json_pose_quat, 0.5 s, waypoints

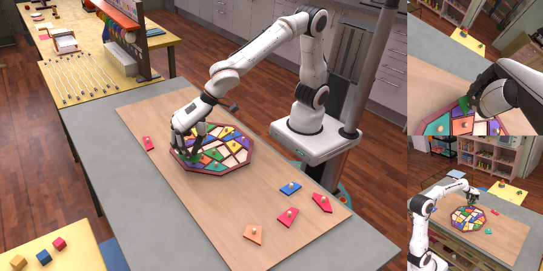R 709 51 95, 0 1 -100, 98 -19 0, 3, tips 21 53 176, 33 76 178, 9 78 178, -14 58 87, -31 57 78. Base. Camera 1097 796 797, -41 -69 -60, -85 52 -1
{"arm": {"position": [0.709, 0.051, 0.095], "rotation": [0.004, -0.772, -0.635, -0.002], "gripper": 0.003, "thumb": [0.021, 0.053, 0.176], "index": [0.033, 0.076, 0.178], "middle": [0.009, 0.078, 0.178], "ring": [-0.014, 0.058, 0.087], "little": [-0.031, 0.057, 0.078]}, "base": [0.000, 0.000, 0.000]}

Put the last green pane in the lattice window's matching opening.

{"arm": {"position": [0.701, -0.023, 0.091], "rotation": [0.002, -0.932, -0.363, 0.005], "gripper": 0.000, "thumb": [0.021, 0.057, 0.175], "index": [0.033, 0.074, 0.177], "middle": [0.009, 0.076, 0.177], "ring": [-0.014, 0.058, 0.086], "little": [-0.030, 0.057, 0.078]}}
